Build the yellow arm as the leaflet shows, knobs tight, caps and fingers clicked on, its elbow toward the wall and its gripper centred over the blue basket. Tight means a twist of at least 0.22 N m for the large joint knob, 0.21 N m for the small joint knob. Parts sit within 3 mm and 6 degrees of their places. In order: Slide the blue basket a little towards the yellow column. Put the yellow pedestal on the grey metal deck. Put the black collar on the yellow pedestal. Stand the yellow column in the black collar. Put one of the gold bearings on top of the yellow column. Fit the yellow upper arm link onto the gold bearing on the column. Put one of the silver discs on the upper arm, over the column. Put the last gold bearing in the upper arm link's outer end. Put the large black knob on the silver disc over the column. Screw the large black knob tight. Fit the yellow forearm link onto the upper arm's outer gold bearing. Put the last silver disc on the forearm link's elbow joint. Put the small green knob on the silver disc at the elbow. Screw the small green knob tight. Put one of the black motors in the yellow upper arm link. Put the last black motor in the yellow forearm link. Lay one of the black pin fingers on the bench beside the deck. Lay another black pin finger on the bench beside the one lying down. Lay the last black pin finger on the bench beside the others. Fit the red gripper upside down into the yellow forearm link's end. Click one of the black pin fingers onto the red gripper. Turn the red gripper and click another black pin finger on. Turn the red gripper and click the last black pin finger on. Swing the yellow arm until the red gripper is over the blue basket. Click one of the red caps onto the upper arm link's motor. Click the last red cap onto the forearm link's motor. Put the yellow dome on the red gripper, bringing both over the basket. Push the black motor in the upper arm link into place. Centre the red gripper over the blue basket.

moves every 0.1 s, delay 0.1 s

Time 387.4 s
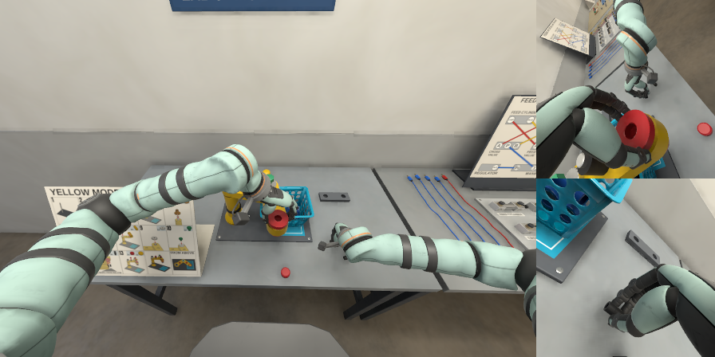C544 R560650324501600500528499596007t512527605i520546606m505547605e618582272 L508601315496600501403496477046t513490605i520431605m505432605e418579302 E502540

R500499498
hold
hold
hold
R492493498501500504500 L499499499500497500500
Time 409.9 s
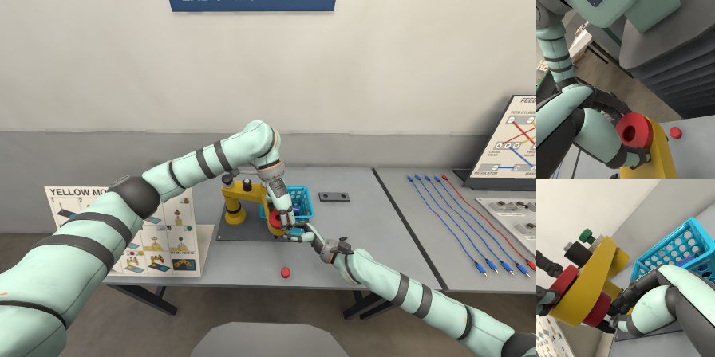C544 R513621316400497501500519598006t511527605i519544605m506546605e612608247 L508601315500600501445499583045t513490604i520433605m505431605e433573308 E502540

hold
hold
R499498500501500500500
R499498500502500500500
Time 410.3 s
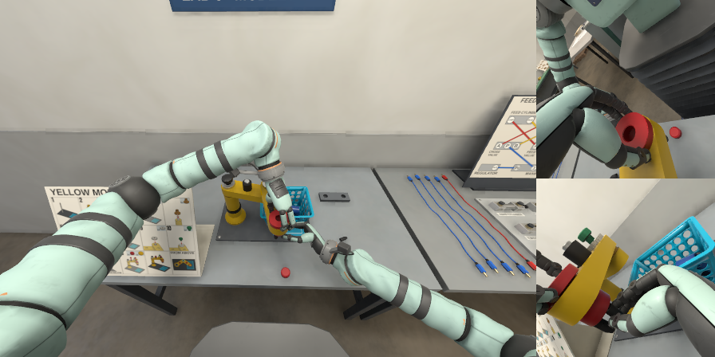C544 R513621316400497501500519598006t511526605i519544606m506546605e612609246 L508601315500600501445499583045t513490604i520433605m505431605e433573308 E502540

R499499499502500500500
R499499499502500500500m498489494
R499499500502500500500
R499498500502500500500
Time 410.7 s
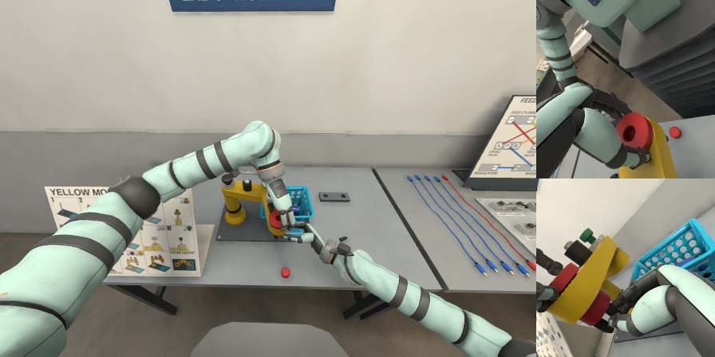C544 R513621316400497501500516599006t512526605i519545606m506546605e611610245 L508601315500600501445499583045t513490604i520433605m505431605e433573308 E502540

R499498500502500500500m499491495
R499499500502501500500
hold
R499499499502500500500
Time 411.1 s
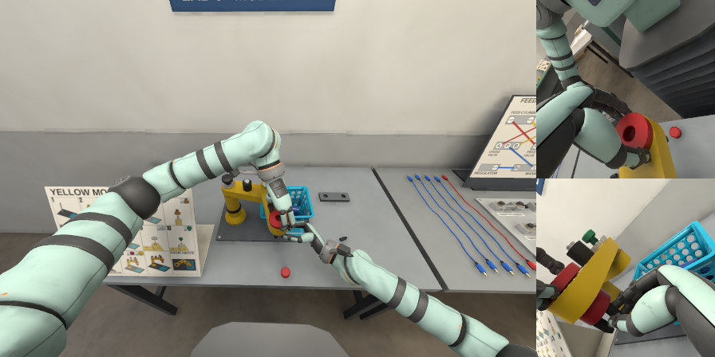C544 R513621317400497501500513599006t512526605i519545606m504545605e609612243 L508601315500600501445499583045t513490604i520433605m505431605e433573308 E502540

R499499500
R499499500502500500500
Rt505523491i498489495
R499499500501500499500
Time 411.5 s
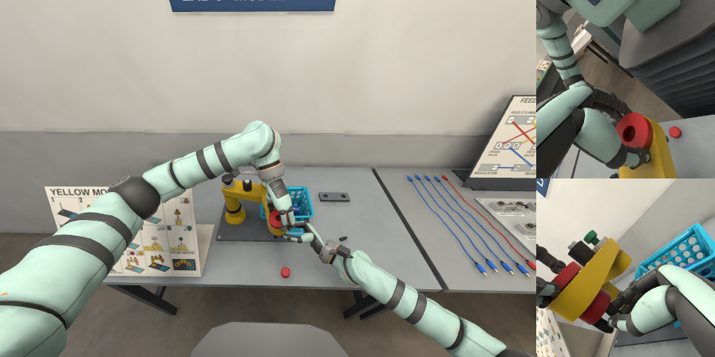C544 R513621317400497501500510600006t512526605i519545606m504545605e608614242 L508601315500600501445499583045t513490604i520433605m505431605e433573308 E502540

R499499500502500499500
R499499500502501500500
R499497500
R499495499501500500500
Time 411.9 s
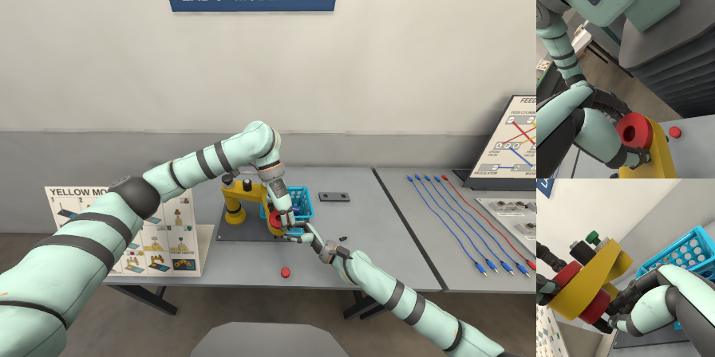C544 R513621317400497501501507600006t512526605i520544605m504545604e607615241 L508601315500600501445499583045t513490604i520433605m505431605e433573308 E502540

R499493499
R499491499
R498490499
R498489499
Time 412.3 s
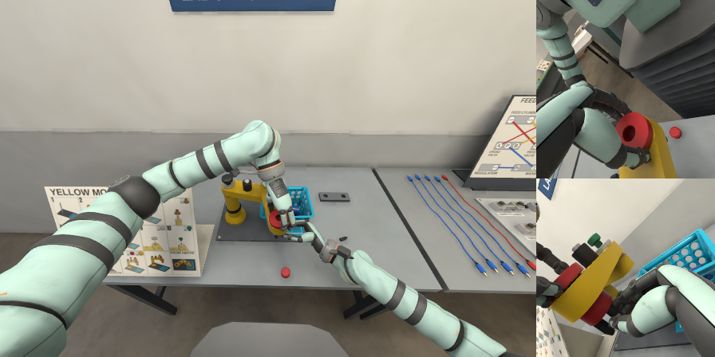C544 R514620317400498501501506600006t511526605i520544605m504545605e608614241 L508601315500600501445499583045t513490604i520433605m505431605e433573308 E502540

R498489499
R498493499
R497497499t506524491i497491496
R497500499
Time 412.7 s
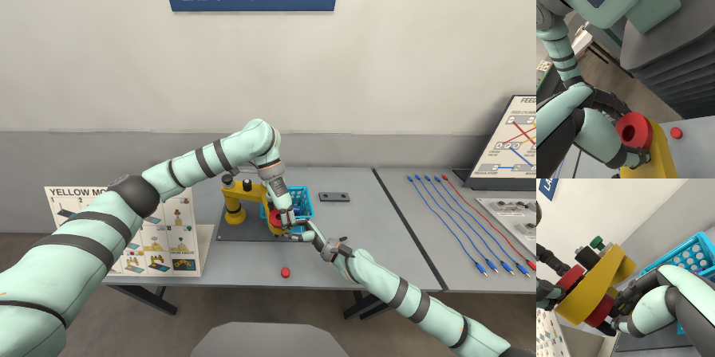C544 R514618317400498501501507600006t508526605i520544605m504546605e609613242 L508600315500600501445499584045t513490604i520433605m505432605e433572308 E502540

R498502499
R498502499
R498503499
hold
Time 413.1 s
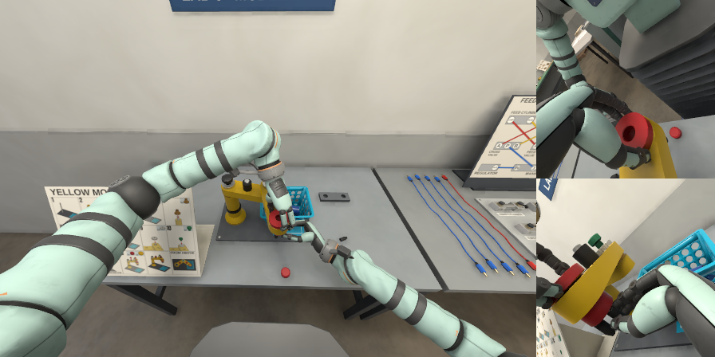C544 R514620317400497501501506600006t508526605i519544605m504546605e607614241 L508601315500600501445499583045t513490604i520433605m505431605e433573308 E502540

hold
hold
R499501499499500500500t505522492m501492496
R499503499497500500500t505520493i499492496
R499504499497500500500t504519494i499492497m500493497
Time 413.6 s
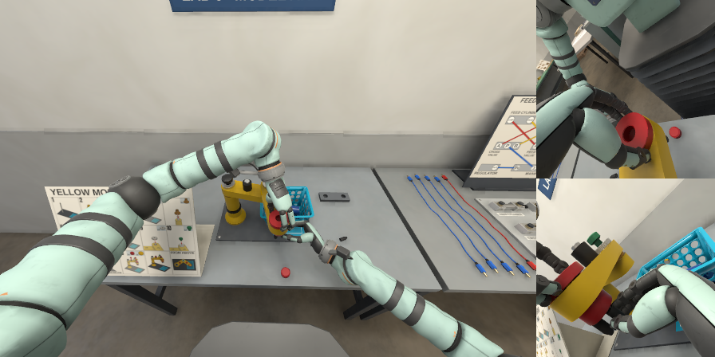C544 R513621317400497501501507600006t509526605i519544605m504546605e607615241 L508601315500600501445499583045t513490604i520433605m505431605e433573308 E502540

R500504499497500500500i499493497
R500504499497500500500
R499503499497500499500t503517494i498493497
R499503498497500499500
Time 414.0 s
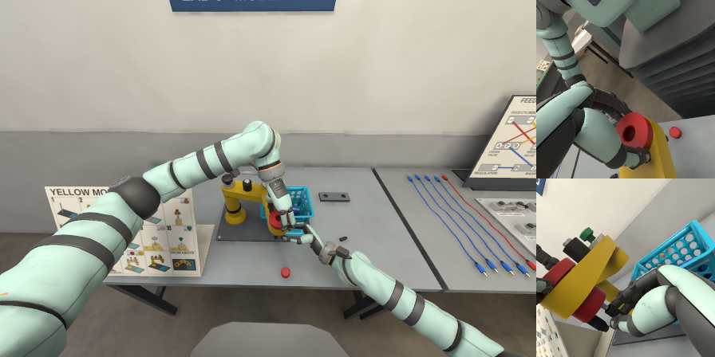C544 R513623317400497501501511599006t509527605i520545605m505547605e607615241 L508601315500600501445499583045t513490604i520433605m505431605e433573308 E502540

R500503498497500500500t503517495
R500501499
hold
hold
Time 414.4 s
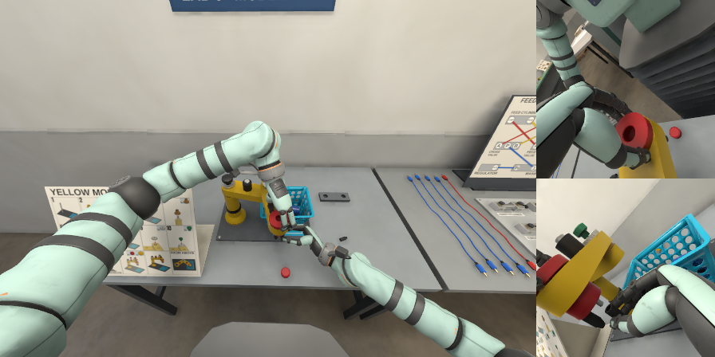C544 R513625317400497501501516599007t509527605i520545605m504547605e608613242 L508601315500600501445499583045t513490604i520433605m505431605e433573308 E502540

R499497499500500499500
R498496499501499497500
R498495500501499497500
R499495500500500497500
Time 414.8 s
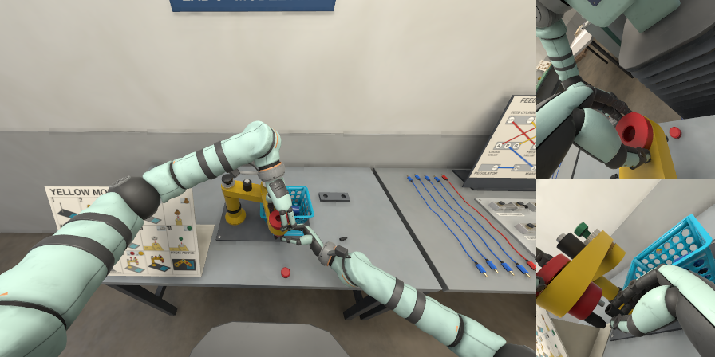C544 R513625317400499501501515599006t509527605i520545605m504547605e610612244 L508601315500600501445499583045t513490604i520433605m505431605e433573308 E502540

R499495499500500498500
R500494499
R499493499500500499500
R499494499
